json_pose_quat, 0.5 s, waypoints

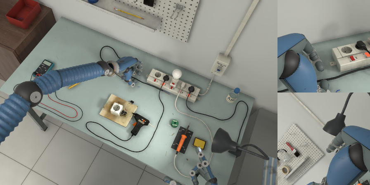R 544 -438 1038, 41 91 -5, 88 -38 29, 110, tips 26 -18 196, 27 167 197, 11 70 120, -18 64 107. L 981 -3 778, 6 -42 -91, -100 -3 -5, 15, tips 29 -46 176, 31 -104 178, 11 -70 120, -19 -65 107. Camera 225 -335 2181, 42 18 -89, 44 -90 3
{"right": {"position": [0.544, -0.438, 1.038], "rotation": [0.285, -0.543, -0.478, -0.629], "gripper": 0.110, "thumb": [0.026, -0.018, 0.196], "index": [0.027, 0.167, 0.197], "middle": [0.011, 0.070, 0.120], "ring": [-0.018, 0.064, 0.107]}, "left": {"position": [0.981, -0.003, 0.778], "rotation": [0.132, 0.699, -0.682, 0.171], "gripper": 0.015, "thumb": [0.029, -0.046, 0.176], "index": [0.031, -0.104, 0.178], "middle": [0.011, -0.070, 0.120], "ring": [-0.019, -0.065, 0.107]}}

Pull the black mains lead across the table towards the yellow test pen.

{"right": {"rotation": [0.284, -0.543, -0.478, -0.629], "thumb": [0.026, -0.017, 0.196]}, "left": {"position": [0.981, -0.003, 0.759], "index": [0.031, -0.103, 0.178], "ring": [-0.019, -0.064, 0.106]}}
